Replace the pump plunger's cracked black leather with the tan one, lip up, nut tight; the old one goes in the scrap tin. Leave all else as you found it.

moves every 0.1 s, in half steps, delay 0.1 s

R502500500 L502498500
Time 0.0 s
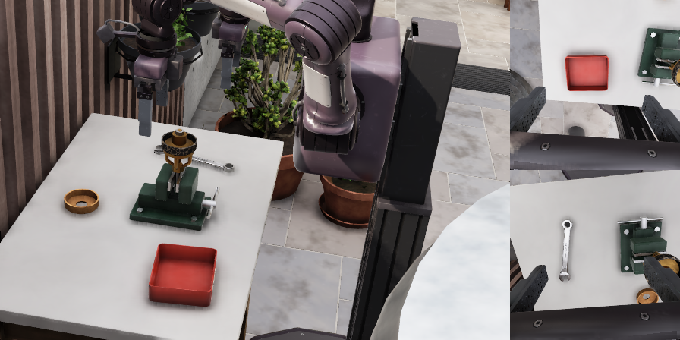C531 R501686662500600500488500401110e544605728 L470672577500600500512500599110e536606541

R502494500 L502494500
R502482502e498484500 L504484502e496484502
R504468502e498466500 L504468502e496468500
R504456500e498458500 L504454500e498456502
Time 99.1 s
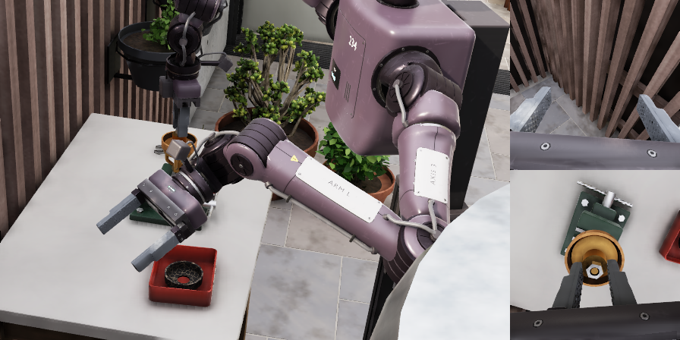C531 R478706631500600500535500406027e495614699 L466686499430547446438500579098e579671493

hold
R502500502500454500500e503488494
R502498502500408500500
R502498502500392500500e505482492
R504500502500392500500
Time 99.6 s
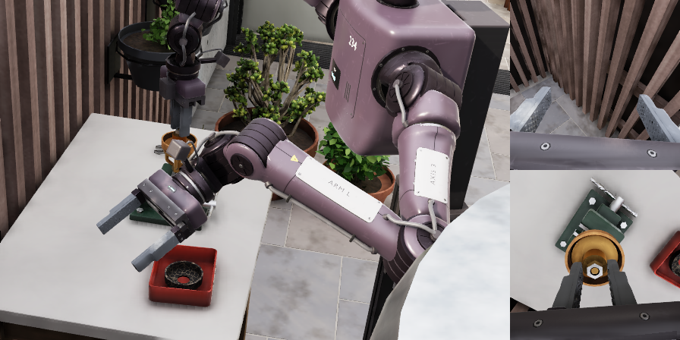C531 R478706631500600500564500424027e496612699 L466686499430547446438500579098e579671493

R502498502500392500500e505482490
R502498502500392500500
R502498500500392500500e505482490
R502500502500392500500
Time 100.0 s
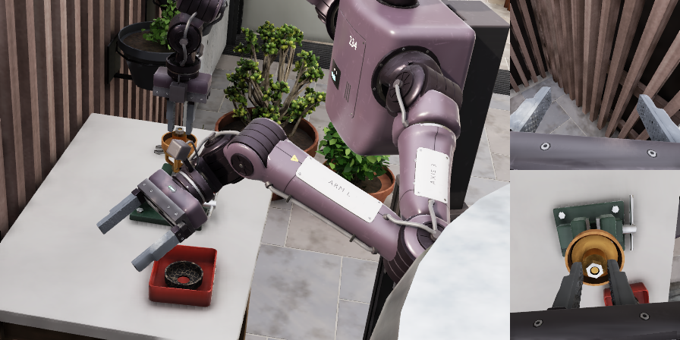C531 R478706631500600500600500496027e498608697 L466686499430547446438500579098e579671493

R502500502500392500500e507480491
R502500502500392500500e503492494
R502498502500392500500
R502498502500392500500
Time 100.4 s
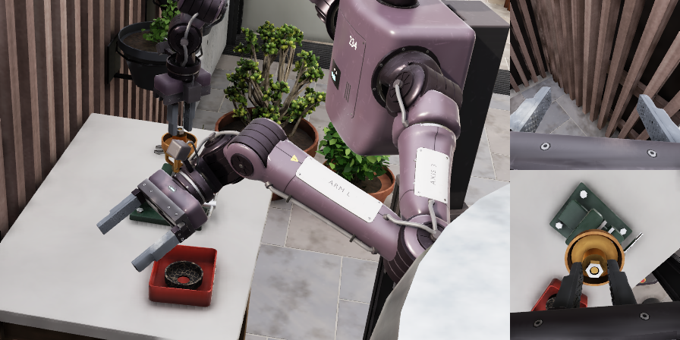C531 R478706631500600501570500572027e499605696 L466686499430547446438500579098e579671493

R502498502500392500500e496506504
R502500502500392500500
R502500502500392500500
R502498502500392500500e498502498
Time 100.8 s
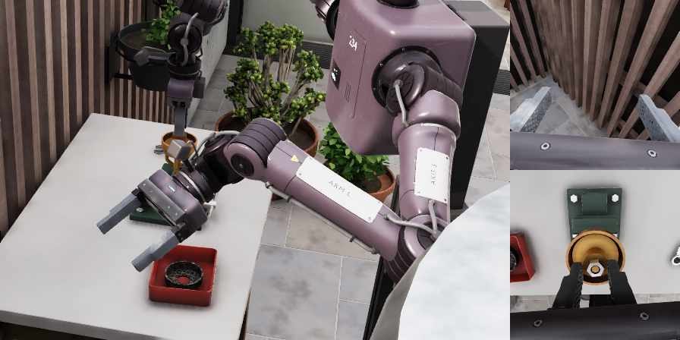C531 R478706631500600501484499599027e499604695 L466686499430547446438500579098e579671493

R502498502500392500500
R502500502498392500500
R502500502500392500500e496506500
R502498502500392500500
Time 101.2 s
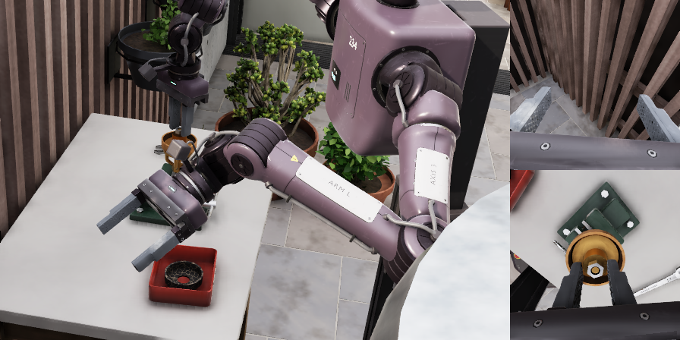C531 R478706631500600500416500554027e499605696 L466686499430547446438500579098e579671493

R502498502500392500500e496504496
R502498502500392500500
R502500502500392500500
R502500502500394500473e494508499
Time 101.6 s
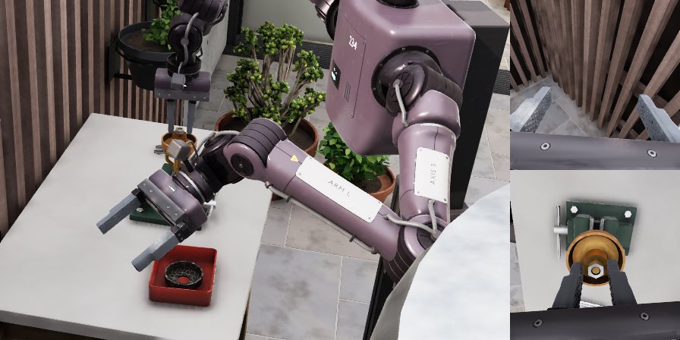C531 R478706631500600500403500474027e499603695 L466686499430547446438500579098e579671493

R502498502500412500500
R502500502500436500500
R502500502500464500500
hold
